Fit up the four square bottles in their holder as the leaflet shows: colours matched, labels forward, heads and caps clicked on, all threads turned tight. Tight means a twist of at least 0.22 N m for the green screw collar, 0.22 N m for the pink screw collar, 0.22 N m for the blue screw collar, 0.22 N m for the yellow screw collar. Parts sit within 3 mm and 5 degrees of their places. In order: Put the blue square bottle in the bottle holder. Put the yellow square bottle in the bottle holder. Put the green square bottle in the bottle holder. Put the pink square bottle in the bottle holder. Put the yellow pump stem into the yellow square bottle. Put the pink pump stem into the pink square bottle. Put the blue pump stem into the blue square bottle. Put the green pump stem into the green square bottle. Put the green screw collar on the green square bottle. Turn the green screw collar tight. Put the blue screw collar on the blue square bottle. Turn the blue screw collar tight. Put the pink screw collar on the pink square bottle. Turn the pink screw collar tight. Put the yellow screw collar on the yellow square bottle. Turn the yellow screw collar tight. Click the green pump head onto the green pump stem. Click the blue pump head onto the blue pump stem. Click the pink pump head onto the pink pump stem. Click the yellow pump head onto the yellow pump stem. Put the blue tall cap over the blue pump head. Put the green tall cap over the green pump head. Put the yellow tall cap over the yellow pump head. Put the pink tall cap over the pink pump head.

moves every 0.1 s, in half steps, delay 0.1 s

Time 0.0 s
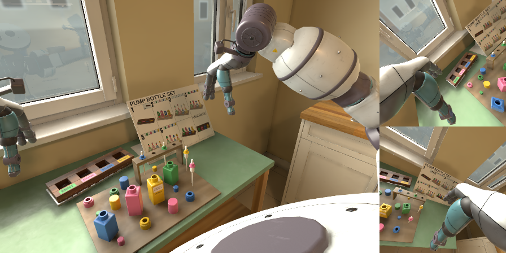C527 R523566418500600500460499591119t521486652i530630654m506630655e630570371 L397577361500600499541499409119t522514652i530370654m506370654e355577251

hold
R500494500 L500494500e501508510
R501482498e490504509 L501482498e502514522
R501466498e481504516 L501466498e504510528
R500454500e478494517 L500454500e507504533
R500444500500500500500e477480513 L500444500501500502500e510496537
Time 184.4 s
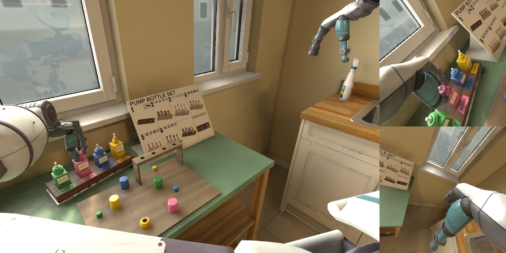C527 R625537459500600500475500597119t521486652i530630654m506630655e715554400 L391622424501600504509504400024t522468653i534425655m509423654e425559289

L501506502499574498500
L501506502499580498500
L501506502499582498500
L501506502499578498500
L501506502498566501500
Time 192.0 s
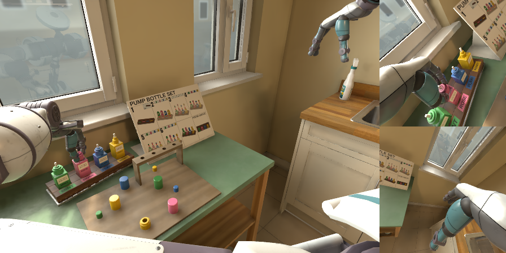C527 R625537459500600500475500597119t521486652i530630654m506630655e715554400 L391622423499600501515501401024t522465653i534420654m509421654e425561288

L496502501499574496500e510534566
L496502501499578496500
L499504502499574496500
L499502502498560499500
L499502502498540499500
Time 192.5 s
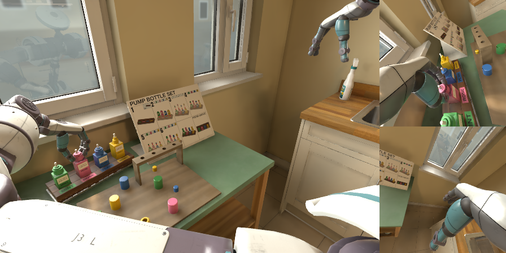C527 R625537459500600500475500597119t521486652i530630654m506630655e715553400 L390622424502600502452503412024t522465653i534420654m509421654e427567304

L500502500
hold
L498502499498500501500
hold
L500502500
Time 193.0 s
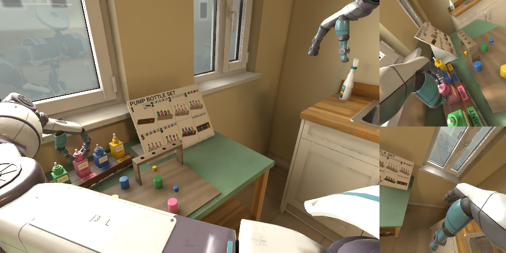C527 R625537459500600500475500597119t521486652i530630654m506630655e715553400 L390622424503600501437503422024t522465653i534420654m509421654e430568313

Lt500484496i499509498m499508497
Lt500495499i500503499m500502499
L498502499500498500500t500501500i500499500m500499500
L498502501500496500500
L498502501498496501500t500501500i499499500m500499500
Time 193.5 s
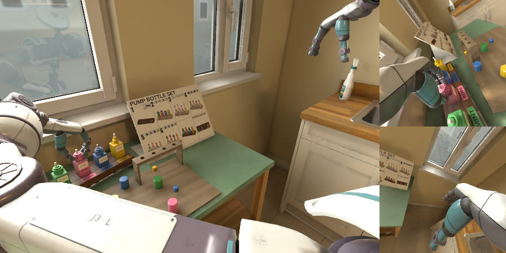C527 R625537459500600500475500597119t521486652i530630654m506630655e715553400 L391622424503600501437502422027t522466653i534419654m509420654e430568313

L500502500498494501500
L500500500500488500500t500503500i500497500m500497500
L500500500502476499500t500507500i500492500m500491500
L500498500502460501500t500507500
L501498498502442501500t500503500i500496500m500495500
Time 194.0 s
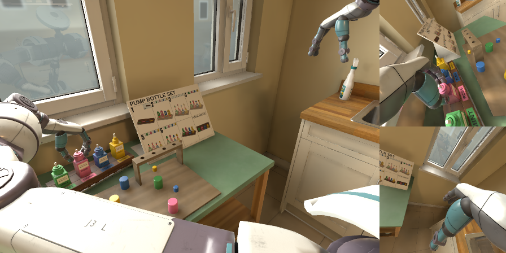C527 R625537460500600500475500597119t521486652i530630654m506630655e715553400 L390623424503600500446502416035t522470653i534414655m509415654e428568309

L503496497502428501500
L504496499502426501500
L504498501505430503500
L505500503505432503500
L502498501502434501500e496484470
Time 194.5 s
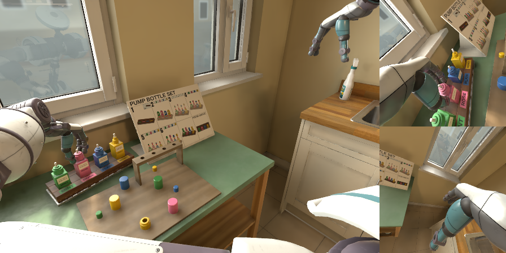C527 R625537459500600500475500597119t521486652i530630654m506630655e715553400 L390623424500600501502501400043t522474653i534410655m509410654e425566290

L502500501501434502500
L502498501501432502500
L502498501501428502500
L501498502501420502500
L501498502499414504500
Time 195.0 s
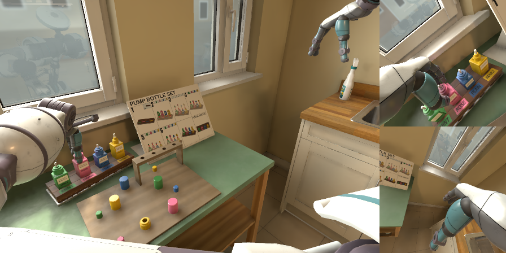C527 R625537459500600500475500597119t521486652i530630654m506630655e715554400 L391623424498600501560502420043t522474653i534410655m509410654e425564287

L502498506499404504500
L502500506499394502500
L501500504497390503500e528488617
L501500504497390503500
L501496504497390503500
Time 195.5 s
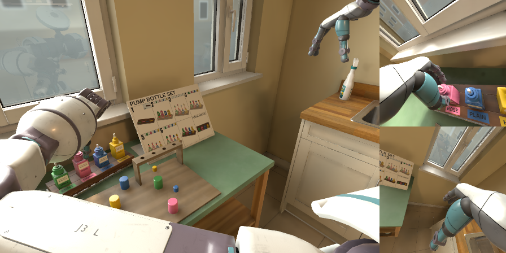C527 R625537459500600500475500597119t521486652i530630654m506630655e715554400 L390623424497600499600503494043t522474653i534410655m509410654e428563306

L503498503495390504500e557502638
L502500501494396502500
L503500503494406502500e568504618
L502504501496428501500e558494598
L502498501496452501500e548480568
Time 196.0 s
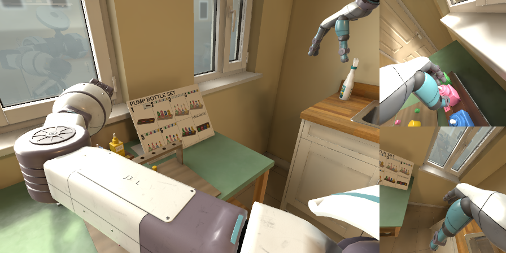C527 R625537459500600500475500597119t521486652i530630654m506630655e715554400 L390622424498600496564505577043t522473653i534410655m509410654e441564337

L502494499498476501500
L502496499498492501500
hold
hold
L499500502500502500500t500497500i500502500m500502500
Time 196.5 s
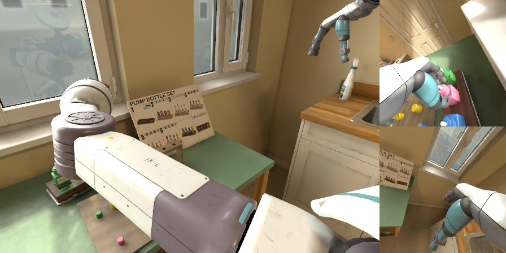C527 R625537459500600500475500597119t521486652i530630654m506630655e715554400 L391622424499600494545506589043t522474653i534410655m509410654e447561347

L501500502500504500500t500494500i500505500m500505500
hold
Lt500496500i500505500m500505500
Lt500497500i500505500m500505500
Lt499497500i500505500m500505500
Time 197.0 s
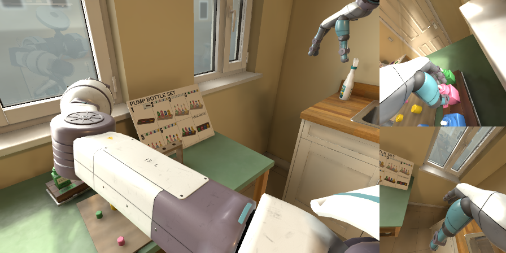C527 R625537459500600500475500597119t521486652i530630654m506630655e715554400 L391622424498600494547506588032t522468653i534415655m509415654e447561346

Lt499500500i500505500m500505500
L499500498500502500500i500501500m500501500
L499500498500514500500t501491498i499503499m500503499
L500500500500532500500t502481495i499506498m499506497
L500500500500560500500t502476493i499510497m499510496e456480431
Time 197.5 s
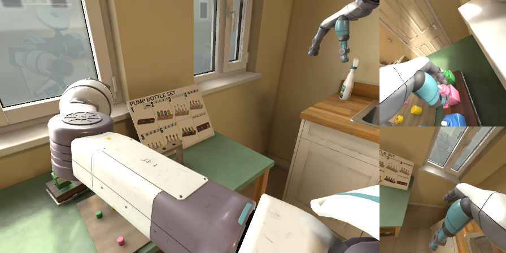C527 R625537459500600500475500597119t521486652i530630654m506630655e715554400 L391622424498600494550506586027t521468653i534420655m509419655e446561345

L499500498500584500500i499511497
L501500496502602499500t501478494i498512497m500511496e437478377
L501500496501610498500
L501502498501614498500
Re499500498 L499502498501614498500e457508367
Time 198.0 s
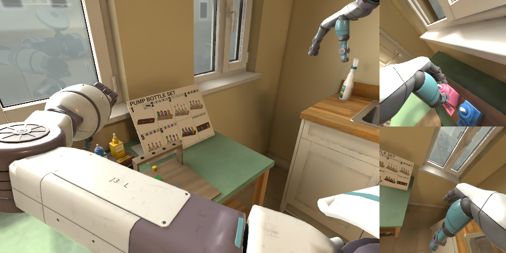C527 R625537459500600500475500597119t521486652i530630654m506630655e715553400 L391622424495600495596506529024t522465653i533420655m509420654e433556320

L499502498501612498500
L499502498503608497500
L499502496503598497500
L497502497503586497500
L498502499503578497500
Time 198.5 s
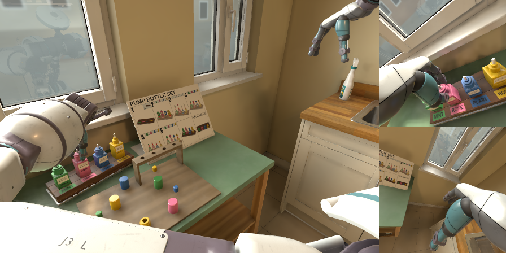C527 R625537459500600500475500597119t521486652i530630654m506630655e715553400 L391623424495600499578503438024t522465653i533420655m509420654e425560292

L498500501503572497500
L498500501501568498500e497500488
L496500501501566498500
L496500499501564498500
L496502499501564496500
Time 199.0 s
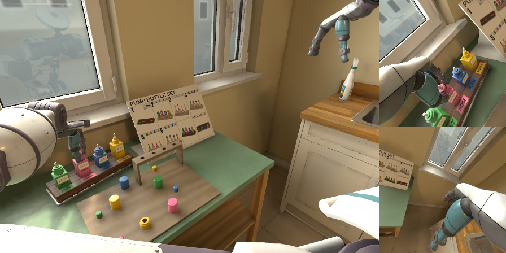C527 R625537459500600500475500597119t521486652i530630654m506630655e715554400 L391623424497600502524503403024t522465653i533420655m509420654e425562287

L498500501501566496500
L499500502499570498500e507530562
L499500502499578498500e515544583
L499502502499576498500
L501502502499562498500
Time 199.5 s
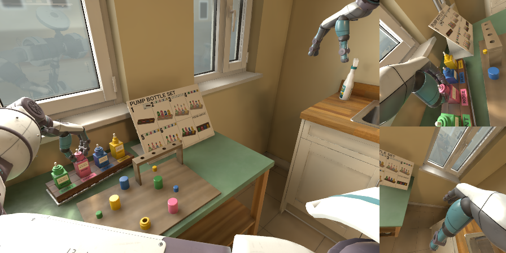C527 R625537459500600500475500597119t521486652i530630654m506630655e715554400 L391623424500600504463503407024t522465653i533420655m509420654e426569298

L500502500498542499500
L502500499498520499500
Lt500478493m500510496
L500500500
hold
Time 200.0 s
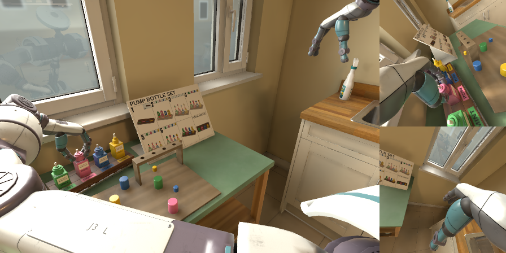C527 R625537459500600500475500597119t521486652i530630654m506630655e715554400 L391623424503600503436504424024t522465653i533420655m509420654e429571311

Lt500488497i499506498m500506498
L500500500500498500500t500499500i500501500m500501500
Lt500501500i500499500m500499500
L500500500500496500500
L500502500500496500500i500499500m500499500
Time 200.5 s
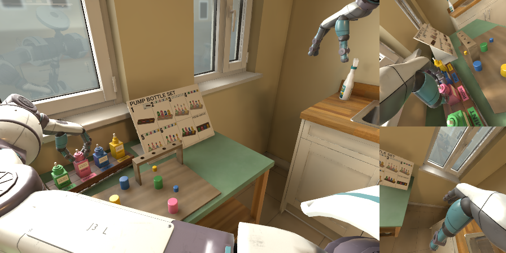C527 R625537459500600500475500597119t521486652i530630654m506630655e715554400 L391623424503600503436504423027t522467653i534420655m509419655e429571311

L500500500500494500500t500500499i500499500m500499500
L501500502500486500500t500504500i500495500m500495500
L501500502500472500500t500508500i500490500m500491500
L499500498500454500500i500493500m500493500
L499498496501436502500t500503500
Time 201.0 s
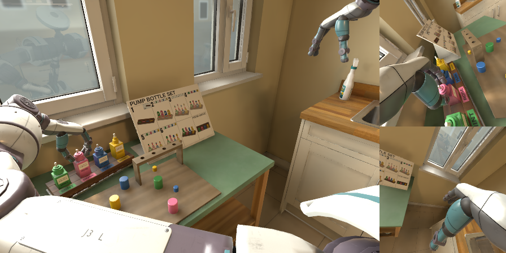C527 R625537459500600500475500597119t521486652i530630654m506630655e715554400 L391623424502600503446503416037t522471653i534414655m509414654e428571307

L499498496501426502500
L501498498502426499500e487482431
L502498499502430499500
L502500501502432501500
L501500502502432501500
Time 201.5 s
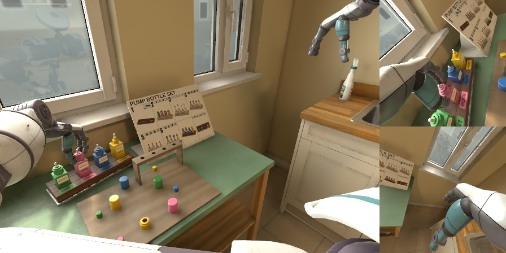C527 R625537459500600500475500597119t521486652i530630654m506630655e715554400 L391623424500600502504502400044t522474653i534410655m509410655e425568289

L500500500502432501500
L499500498501432502500
L502500499501426502500
L502500501499418502500
L501500504499408502500
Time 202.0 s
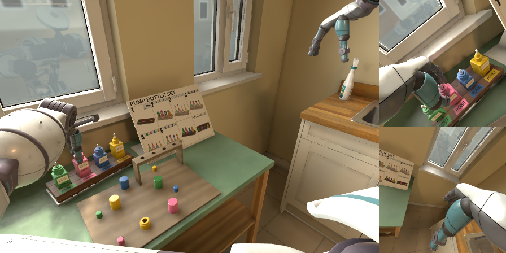C527 R625537459500600500475500597119t521486652i530630654m506630655e715554400 L391623423498600502562503421044t522474653i534410655m509410655e424567287

L501500504499398504500e513492586
L501500504499392504500
L501498504497390503500
L501502502496388501500e540496634
L501502502494388502500
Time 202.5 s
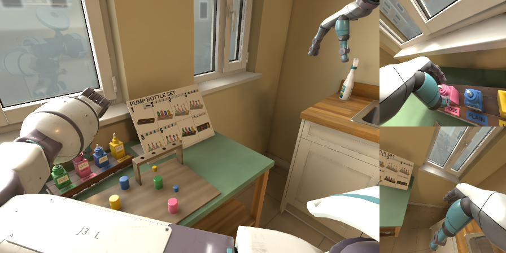C527 R625537459500600500475500597119t521486652i530630654m506630655e715554400 L391622424496600500600504500044t522474653i534410655m509410655e428566308

L501498502495394504500
L502502501494406502500e559506621
L502502501496418501500e558482604
L500500500496438501500e552468581
L500494500497458503500e540472562
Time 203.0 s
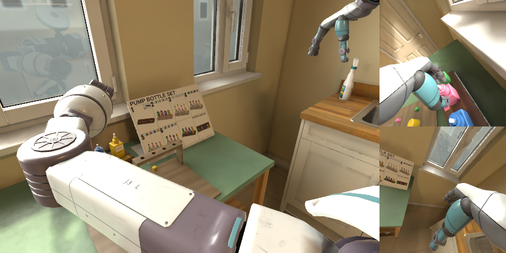C527 R625537459500600500475500597119t521486652i530630654m506630655e715554400 L391623424498600496563504577044t522474653i534410655m509410655e441566337

L500496500498478501500
L500498500
hold
hold
L500500500498502501500t500499500i500502500m500501500
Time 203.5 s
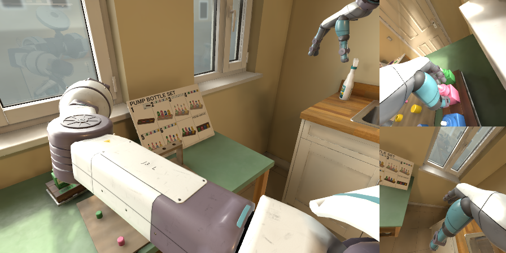C527 R625537459500600500475500597119t521486652i530630654m506630655e715554400 L391622424498600495547505588044t522474653i534410655m509410655e446562345

L502500499498504501500t500495500i500506500m500505500
hold
Lt499496500i500506500m500505500
Lt499497500i500506500m500505500
Lt500497500i500506500m500505500
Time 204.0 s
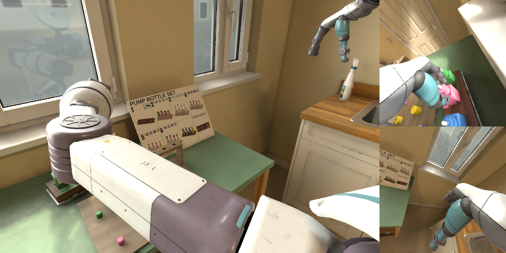C527 R625537459500600500475500597119t521486652i530630654m506630655e715554400 L391622424498600494548506587034t522470653i534416655m509415655e446562345

Lt500496500i500506500m500505500
L501500502500502500500t500501500i500501499m500505500
L500500500500514500500t500499500i500503499m500501500e489488484
L500500500500530500500t501486497i499508498m500505498
L499500498502554499500t503473492i498514496m499510495
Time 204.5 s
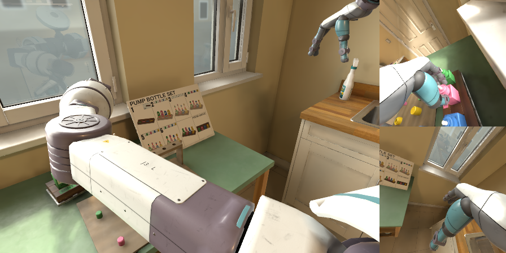C527 R625537459500600500475500597119t521486652i530630654m506630655e715554400 L391622424498600494552506585028t521470653i534421655m509421655e445561344

L499500498502576499500t502473492i498514496m499511495
L499498496502592499500t502472491i497516495m499512495e443482391
L501498498499600498500t502469490i497518494m500513494
L501498496499602498500t503466488i497520493m500515494
L501500498501604498500e455506377
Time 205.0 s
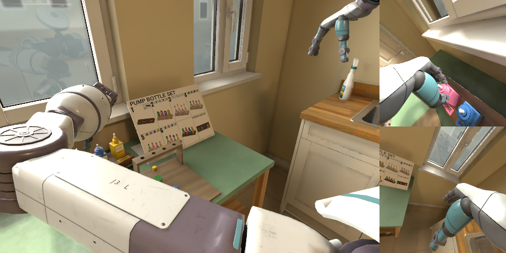C527 R625537459500600500475500597119t521486652i530630654m506630655e715554400 L391623424495600496594506534024t522466653i534422655m509422654e433558321

L499500496503604497500
L499500496503602497500i496519493e471512390
L499500496503598497500
L499498498503592497500
L498500499503574497500
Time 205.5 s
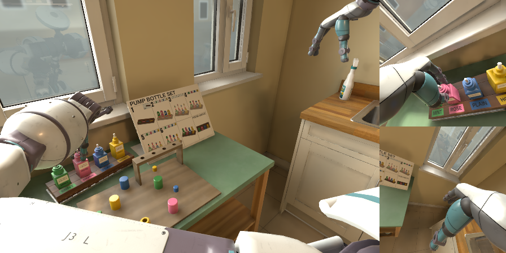C527 R625537459500600500475500597119t521486652i530630654m506630655e715553400 L391623424495600499584503446023t522466653i535422655m509422654e426560294

L498500499503552497500
L498498499501528498500
hold
Lt503468489i496518494m499513494
Lt502475492i497515495m499510495
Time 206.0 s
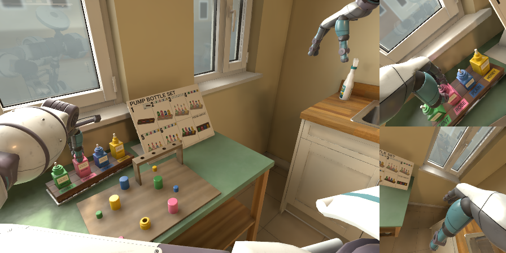C527 R625537459500600500475500597119t521486652i530630654m506630655e715553400 L391623424497600501556503417023t522466653i535422655m509423654e425563287

Lt502476493i497514496m499509496
Li498514495
L500500500500508500500
L500500500500522500500e499496496
L499500498500538500500
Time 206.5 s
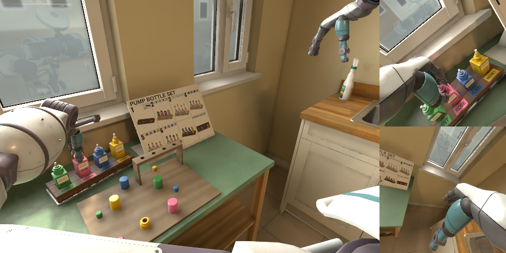C527 R625537459500600500475500597119t521486652i530630654m506630655e715553400 L391623424497600502555503416024t521466653i535422655m509422654e425563287

L498498499500552500500t502474492i497515495m500510496
L498500499500562500500t503469489i496517494m500513494
L498500501500566500500t504466487i496519493m499514493
L499500502500566500500m499514494
L499498502499560498500e505504540
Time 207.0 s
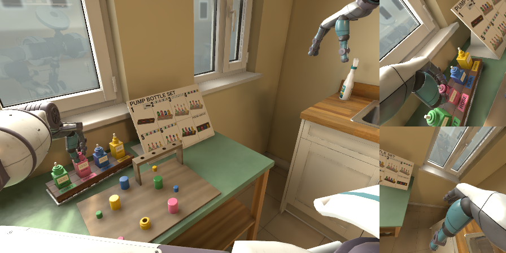C527 R625537459500600500475500597119t521486652i530630654m506630655e715553400 L391623424498600502511503401023t522466653i534422655m509423654e425564287

L501498502499554498500t503467488i497520493
L500498500500542500500
L500500500500532500500
L500500500498526499500t499467488
L502500499498524499500
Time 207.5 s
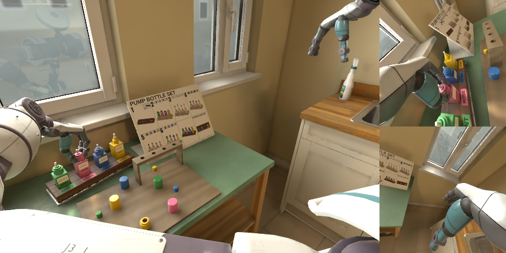C527 R625537459500600500475500597119t521486652i530630654m506630655e715553400 L391623424500600503469503405023t526466653i534421655m508424653e426566296

L502500499498522501500
L502500499500522500500t496466488m500511495
L502500499500522500500
L500500500498522501500
L500500500498524501500
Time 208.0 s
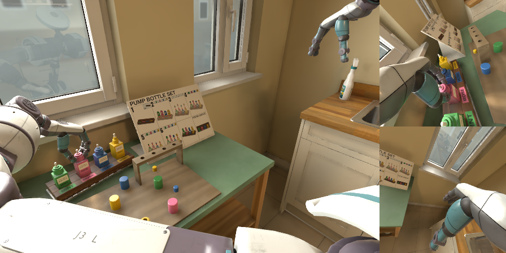C527 R625537459500600500475500597119t521486652i530630654m506630655e715553400 L391623424501600503452503413023t527466653i534421655m508425653e427567303

L502500499498524501500t493467487e509496539
L502500499500524500500
L500498500500520500500
L500500500500512500500t491468488
L502500499498506501500
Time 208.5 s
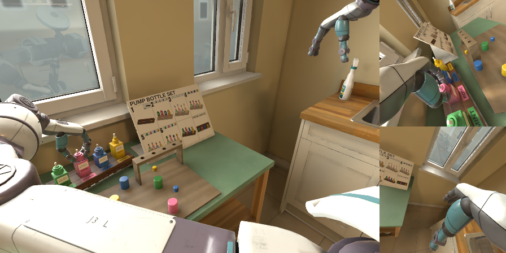C527 R625537459500600500475500597119t521486652i530630654m506630655e715554400 L391623424501600503436503423022t528465652i534421655m508423654e429567311

hold
Lt490468488
L500498500500504500500t495479494i498514496m500508497
L500498500500506500500t498495499i500503499m500502499
Lt500501500i500499500m500499500
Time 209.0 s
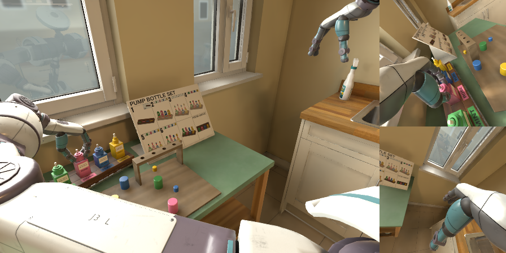C527 R625537459500600500475500597119t521486652i530630654m506630655e715554400 L391623424501600502435503424022t528465653i534421655m508423654e429567312

L500500500500506500500
Li500499500m500499500
L500498500t499500500m500499500
Lt498503500i500497500m500496500
L502494499t496507500i499491499m501490500
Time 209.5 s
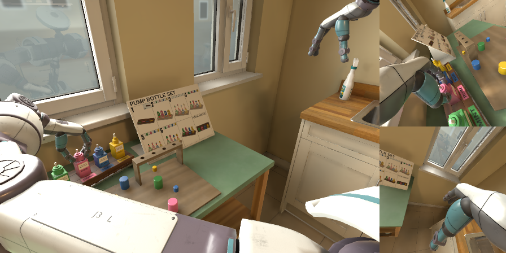C527 R625537459500600500475500597119t521486652i530630654m506630655e715554400 L391623424502600503433503426027t529467653i534419655m508421654e430567314

L501486498t494511500i499489499m501486500
L499474498500496500500t495510500i500490499m501488500
L507470494500492500500t497505500i500495500m501494500
L529480477500482500500t498501500
L551494459500474500500e470492386
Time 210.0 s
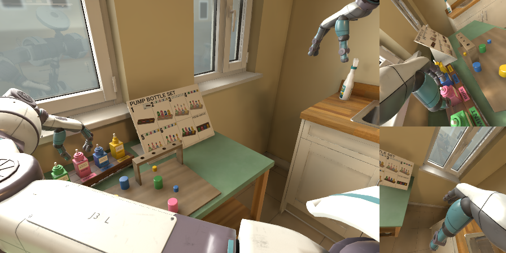C527 R625537459500600500475500597119t521486652i530630654m506630655e715554400 L392618424501600503435503424053t523479653i534406654m509406654e429566311

L565504444500468500500e473494366
L576510437501464498500
L587520432501460498500
L596528428501454498500
L603532422502450499500
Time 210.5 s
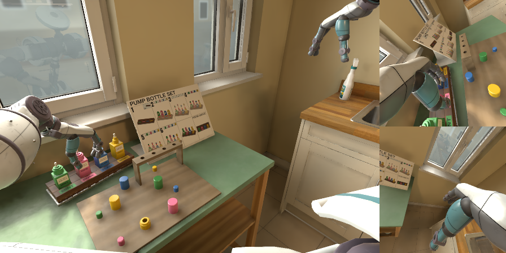C527 R625537459500600500475500597119t521486652i530630654m506630655e715554400 L408620410500600502460501408052t522479653i534406654m509406654e424565279

L606532419504450499500
L606530419503452497500
L605530421501452498500
L603532422501450498500e520512424
Re499502504 L603536423499450498500e516514439
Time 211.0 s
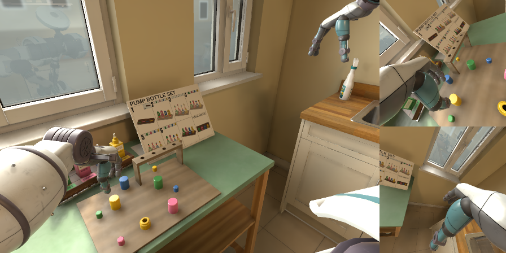C527 R625537459500600500475500597119t521486652i530630654m506630655e715554400 L435628390498600503504503400052t521479653i534406654m509406654e427569248

L599536425499452498500e515512456
L588532434500458500500
L574536444500464500500
L550536463499476498500
L528534480498486499500
